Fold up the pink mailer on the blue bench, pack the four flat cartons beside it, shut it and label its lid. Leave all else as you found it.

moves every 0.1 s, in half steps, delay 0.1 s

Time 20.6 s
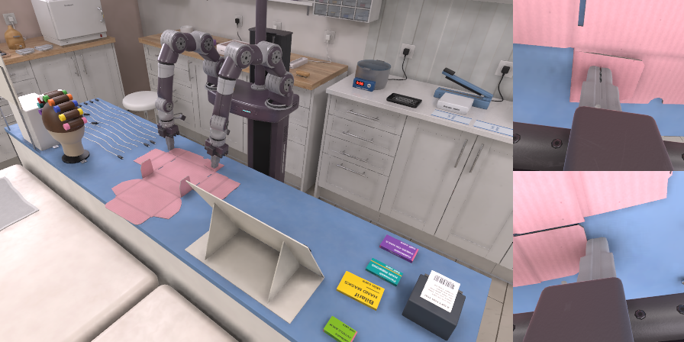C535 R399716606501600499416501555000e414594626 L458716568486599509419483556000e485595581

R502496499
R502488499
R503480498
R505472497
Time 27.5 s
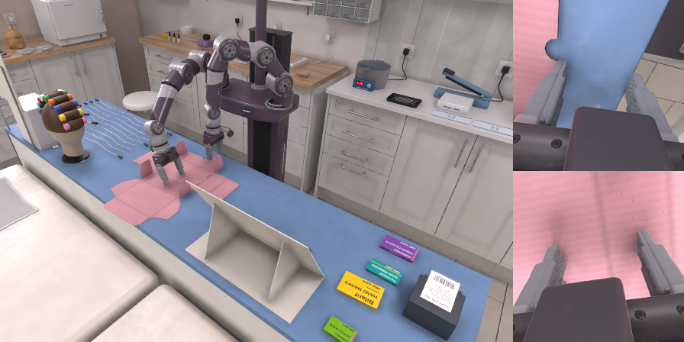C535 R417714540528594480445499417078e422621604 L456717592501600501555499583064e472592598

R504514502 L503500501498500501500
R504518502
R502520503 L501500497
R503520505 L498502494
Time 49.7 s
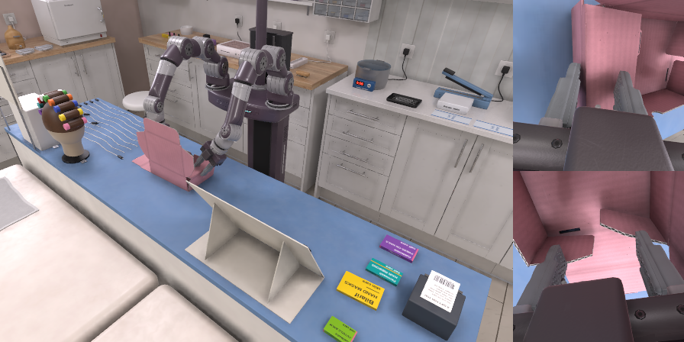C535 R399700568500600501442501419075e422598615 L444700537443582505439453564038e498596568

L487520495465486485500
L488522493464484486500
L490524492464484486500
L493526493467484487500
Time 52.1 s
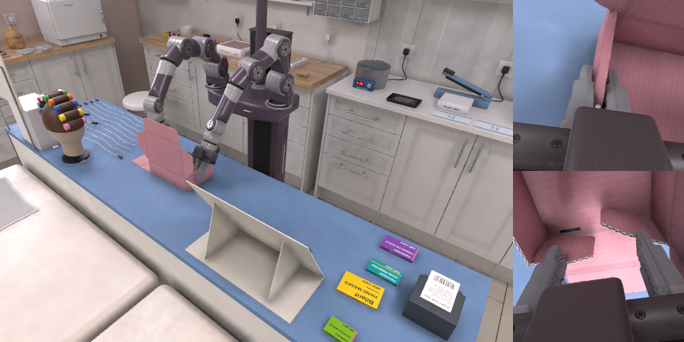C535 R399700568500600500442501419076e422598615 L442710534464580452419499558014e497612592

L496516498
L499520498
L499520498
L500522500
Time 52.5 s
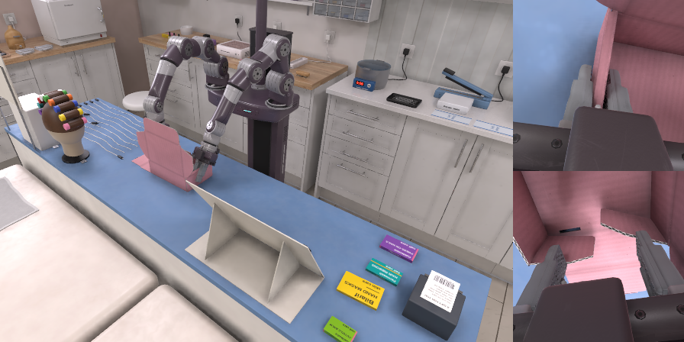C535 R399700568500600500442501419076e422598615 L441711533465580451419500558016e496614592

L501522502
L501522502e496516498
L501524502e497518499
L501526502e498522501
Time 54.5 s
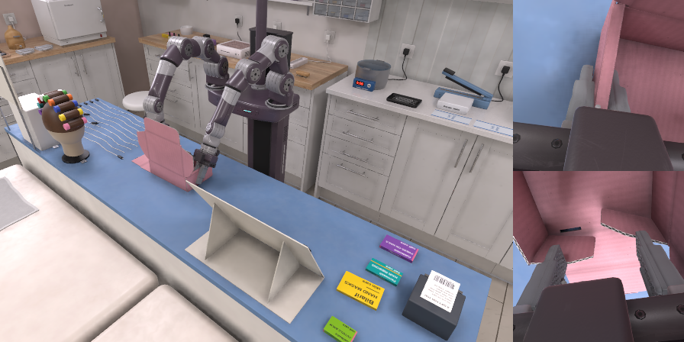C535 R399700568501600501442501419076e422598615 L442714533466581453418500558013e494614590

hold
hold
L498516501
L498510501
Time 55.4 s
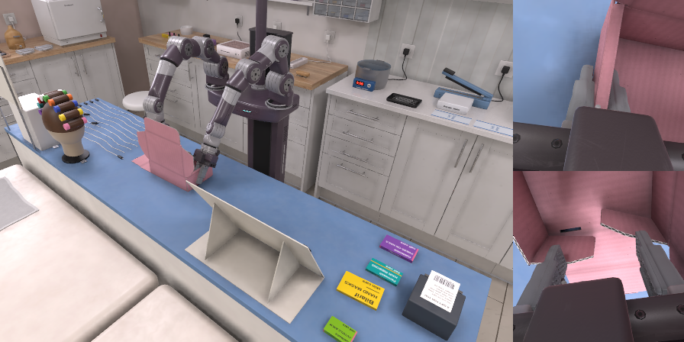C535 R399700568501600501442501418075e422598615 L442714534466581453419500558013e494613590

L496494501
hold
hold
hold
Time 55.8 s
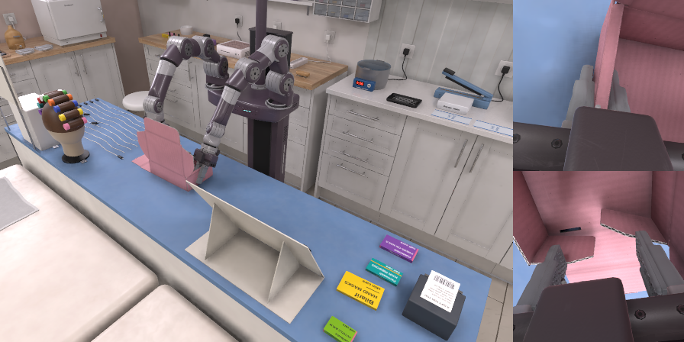C535 R399700568501600501442501418075e422598615 L442713534466581452418500558013e494612590

L496500498
L496506498
L496508498
L496512498
Re497514495 L496516498e503522505
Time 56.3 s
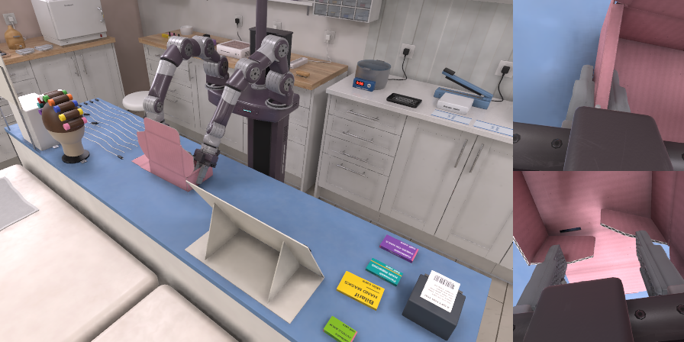C535 R399700568501600501442501418076e422598615 L442713534466581453419500558013e494613590

L496518498
hold
L496520498
hold
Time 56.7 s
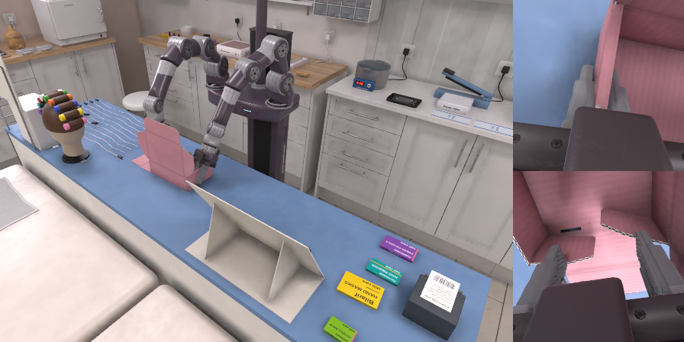C535 R399700568501600501442501418076e422598615 L442713534466581452419500558013e493613589

hold
hold
L496520498497500502507
L496522498
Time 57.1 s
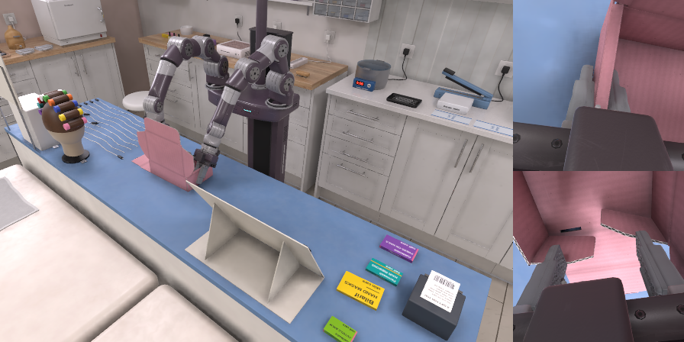C535 R399700568501600501442501418076e422598615 L442713534466581452419500558013e493613589

hold
L496522498
Re498512497 Le502524503
hold
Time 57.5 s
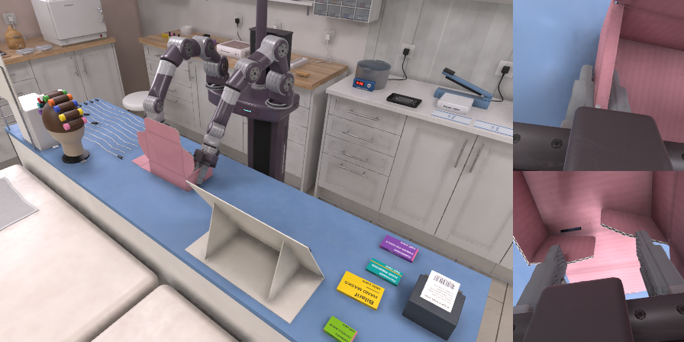C535 R399700568501600501442501418076e422599615 L442714534466581452418500558014e493613589

hold
hold
R501496502503500498463 L498500501497500502520
R498476504503506498500 L502472506497502502500
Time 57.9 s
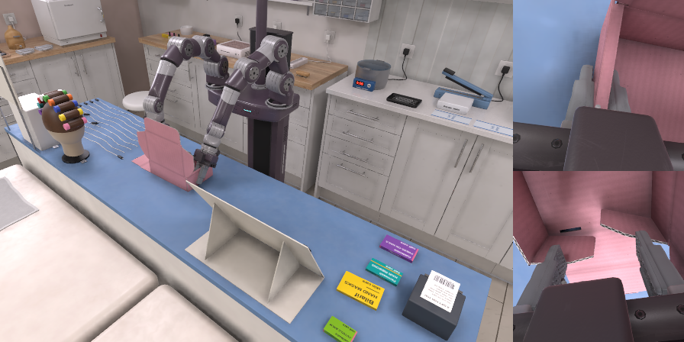C535 R399700568501600501442501418075e422599615 L442714534466581452418500558014e493612589

R476472519500532500500 L509430516503506508500
R457476537499556503500 L518400526513510508500
R456486545499560503500 L521414524524510500500
R459494535501552502500 L517444510533508495500
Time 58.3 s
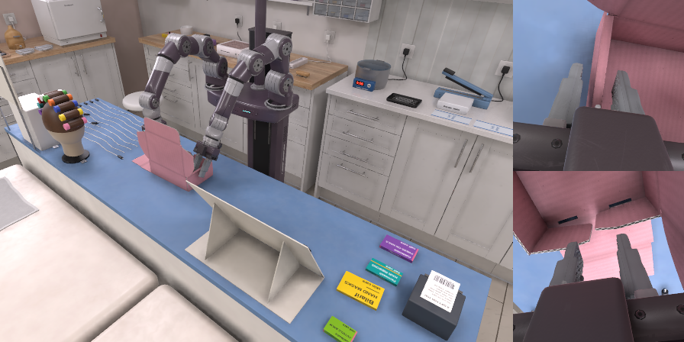C535 R394696572501600501427502432038e420595618 L444702536462582457421495561034e499602592

R462500526500546500500 L516468501536508490500
R465502524500544500500 L514478500534504482500
R468500527501542502500 L514490503525500473500e465470459
R469500529501540502500e490506507 L512500504520498465500e465500478
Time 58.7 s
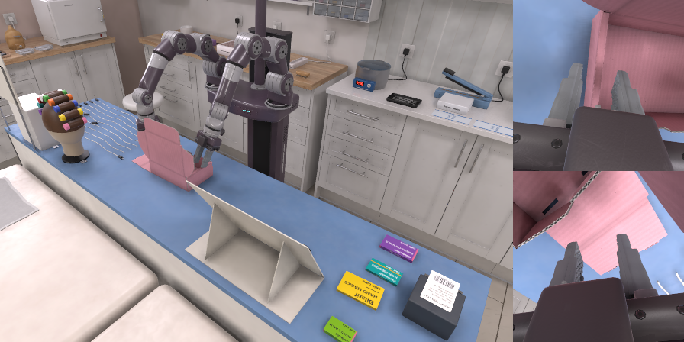C535 R386695578502600501407502462038e416594622 L447693537466592479423486562034e494584581

R467502530501542502500 L513504498515496461500
R458510534499554503500 L511516495514494454500
R448520541499566503500 L510530493511492449500
R440522543498572501500 L507530493506494462500
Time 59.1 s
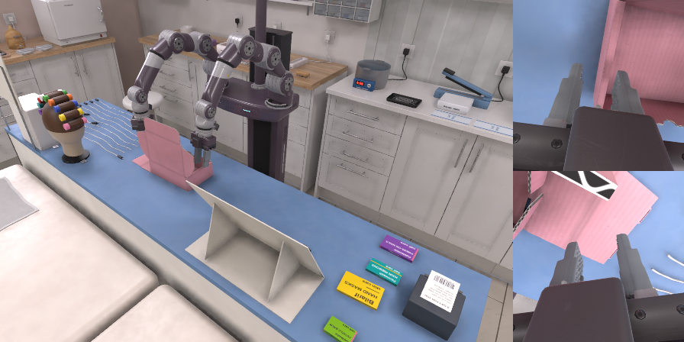C535 R377697585501600500400501501038e410595626 L449695537497600492419503559034e484590576

R438526545500574500500 L504522499502498482500
R443544544501568502500 L505516504
R452562540501556504500 L504514502
R471548525499534503500 L504518502
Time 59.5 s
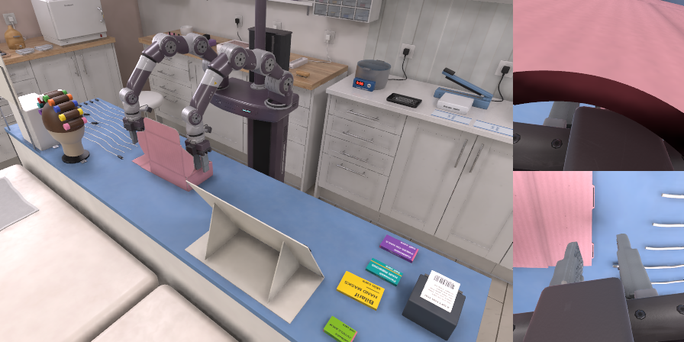C535 R364705594501600500413501549038e401602629 L449699536510599493419512558033e481595575

R488520508 L504522502500500500500
L506522501
L506522501
R502500499501500502500
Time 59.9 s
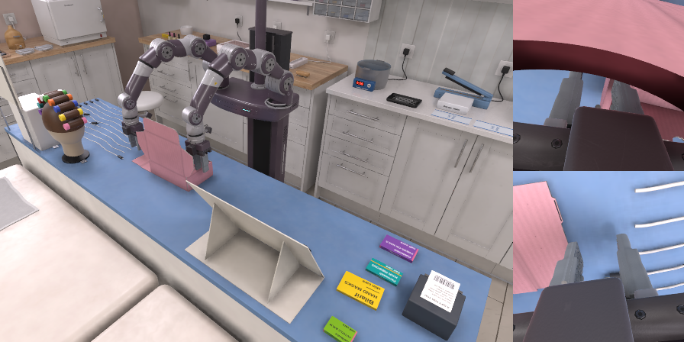C535 R361709597500600499419501558038e400604630 L449699536509599493419512558033e480595575

Re497494495 Le496514498
hold
hold
hold
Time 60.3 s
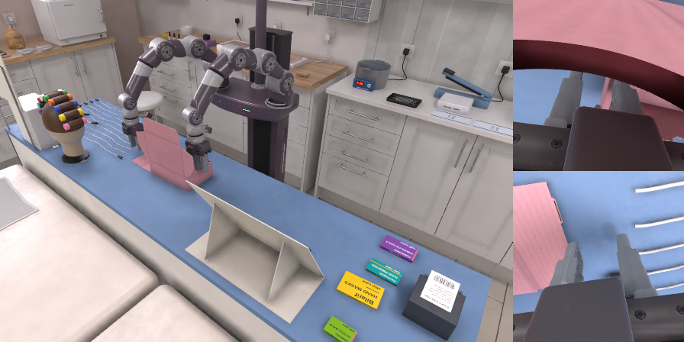C535 R361709597500600500419500558038e399604629 L449699536509599493419511558033e481595575

hold
hold
R502498499
R502496496
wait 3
R548498472
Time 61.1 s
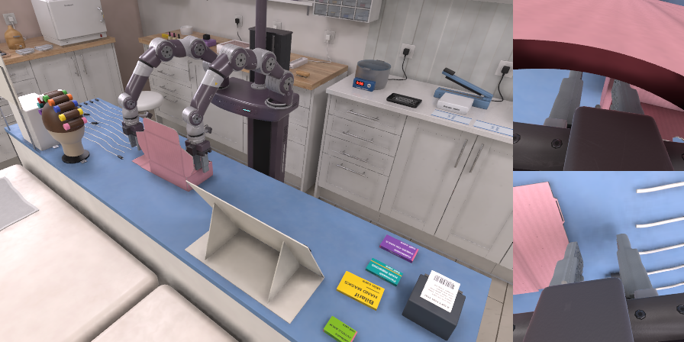C535 R361709596500600500419500558038e399604629 L449699536509599493419511558033e481595575

R595496444
R618494429
R618492429
R618494429
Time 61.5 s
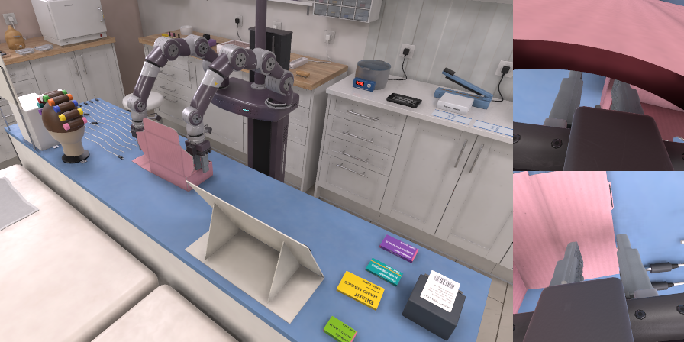C535 R379708585499600500419499558038e412600621 L449699536509599493419511558033e480595575

R613496435
R573496458
R522500490
R456502525
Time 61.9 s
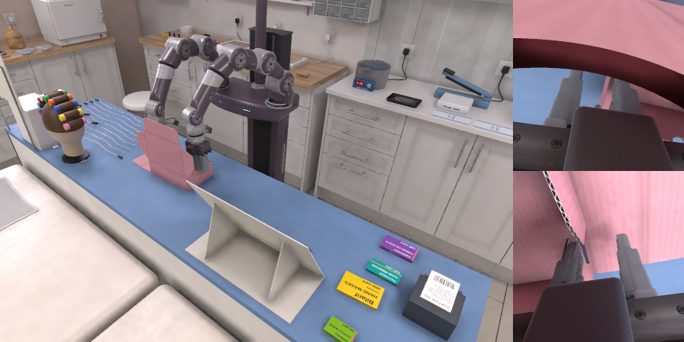C535 R398707575499600500419499558038e420599616 L449699536509599494419511558033e480595575

R408504553
R387506568
R382504571
R383504573500500500500
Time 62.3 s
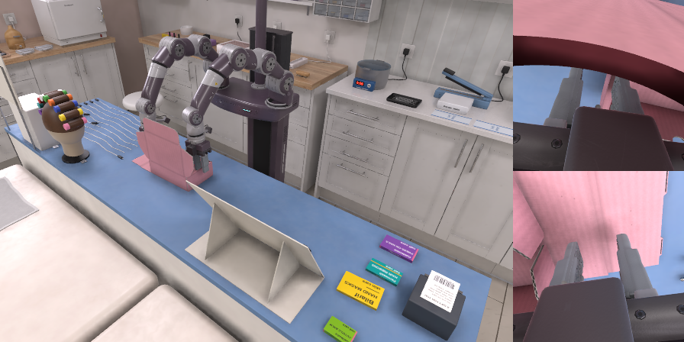C535 R382708584500600500419500558038e411600621 L449699536509599494419511558033e481595575

R388504567
R430504543
R472502516501500502500
hold
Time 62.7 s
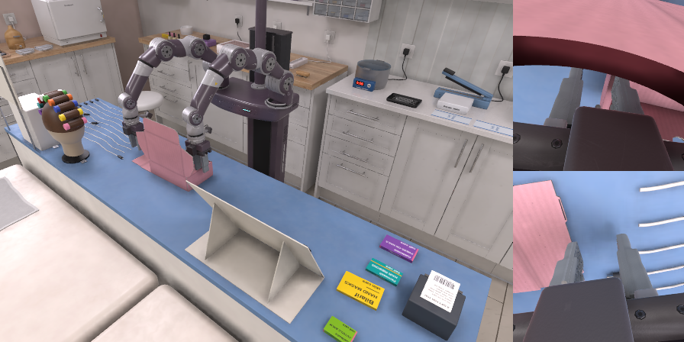C535 R361709597501600499419501558038e399604629 L449699536509599493419511558032e481595575

hold
R502498499
R502500499
R503510498
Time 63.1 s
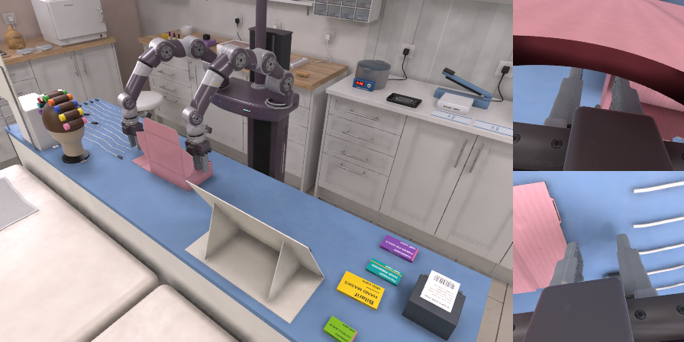C535 R361709597500600500419500558038e399604629 L449699536509599493419511558033e481595575

R505520497501500502500
R505526497
R505524497
R505518497
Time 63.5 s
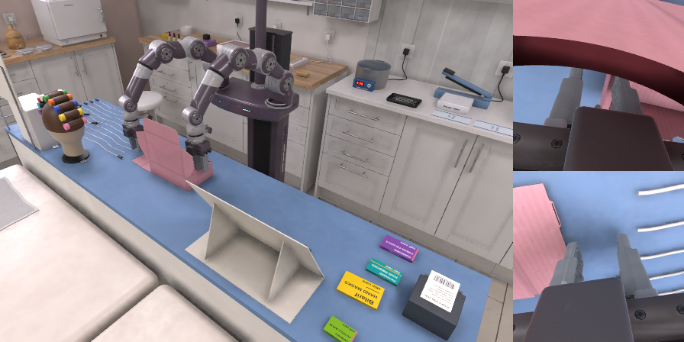C535 R361713597500600500419500558038e398607628 L449699536509599493419511558033e481595575

R505514497
R505508497
R508504494
R512500492
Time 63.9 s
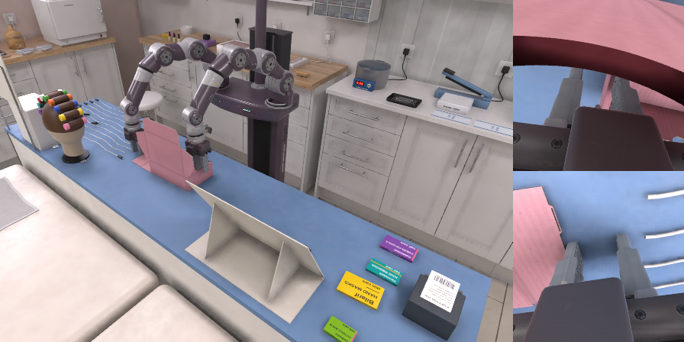C535 R362716596500600500419500558038e399609627 L449699536509599493419511558033e481595575

R512498492
R507490493
R507482493
R509474492
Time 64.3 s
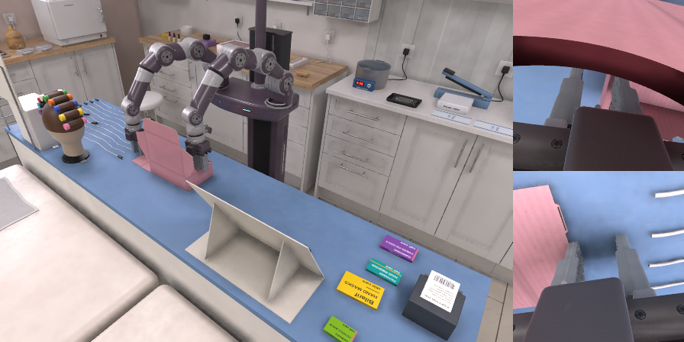C535 R363715595499600500419499558036e400607627 L449699536509599493419512558032e481595575

R512470492
R515466490
R518466488
R523466484
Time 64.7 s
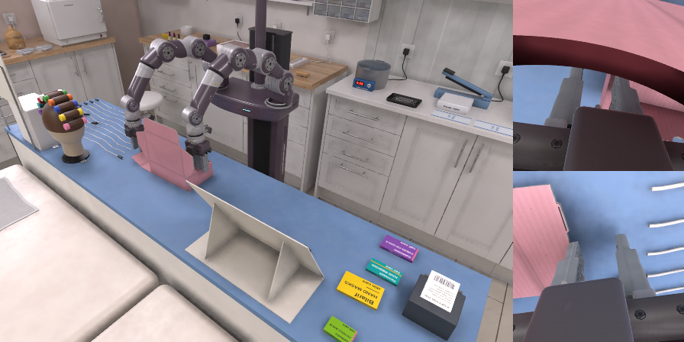C535 R365709594499600500419499558036e402602627 L449699536509599493419512558032e481596575

R528468481
R534474479494500495500
R539484476487500492500
R539510478478498486500
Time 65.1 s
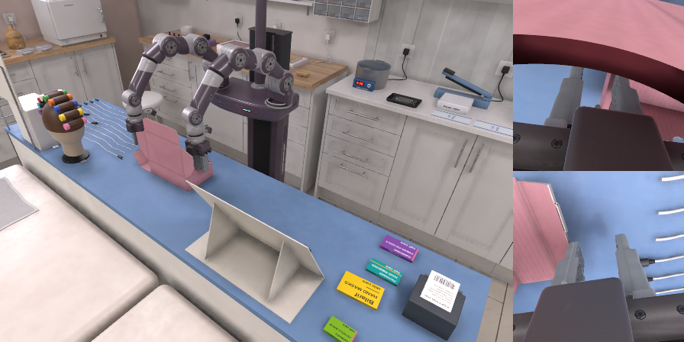C535 R369702591500600497419502558037e405597628 L449699536509599493419511558033e481596575

R532534480472496480500
R525542483468496478500
R520536484465496478500
R520510484468496481500
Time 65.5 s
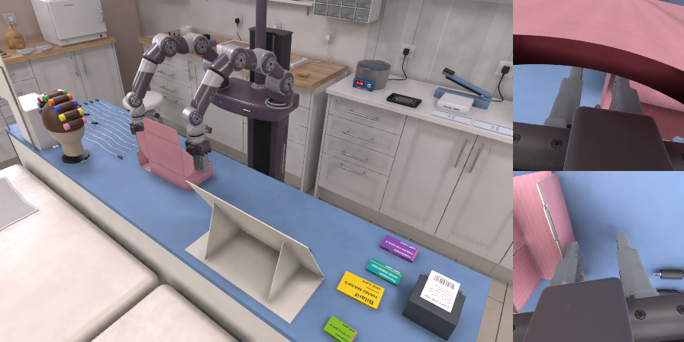C535 R375707587511597481419520555038e403600629 L449699536509599493419511558033e481595575

R526490482470496482500
R532470476473496482500
R538462471476494483500
R548466464480494485500
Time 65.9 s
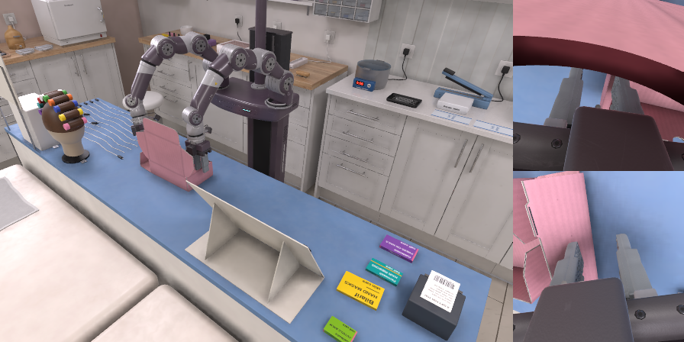C535 R380705583526587459422544545038e400601634 L449699536509599493419511558033e481596575

R557472459484494487500
R559480455487496495500
R558488453489498502500
R552494455495502513500
